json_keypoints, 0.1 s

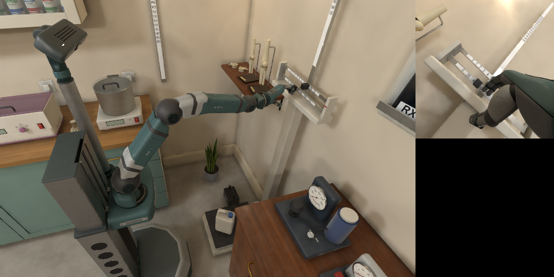R 842 159 1191, 77 14 -62, 61 11 79, 59, tips 16 10 124, 21 83 125, 4 84 125. Camera 221 -652 1740, 21 73 -65, 96 -27 0
{"arm": {"points": [749.3, 142.4, 1265.2, 818.1, 155.0, 1160.1, 865.9, 163.8, 1221.8], "thumb": [15.5, 9.9, 124.4], "index": [20.9, 83.5, 125.4], "middle": [4.0, 83.7, 125.0]}}

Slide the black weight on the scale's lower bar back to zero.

{"arm": {"points": [768.0, 146.1, 1265.7, 837.1, 159.1, 1160.8, 884.8, 168.1, 1222.9], "thumb": [15.6, 10.0, 124.4], "index": [21.0, 83.6, 125.4]}}
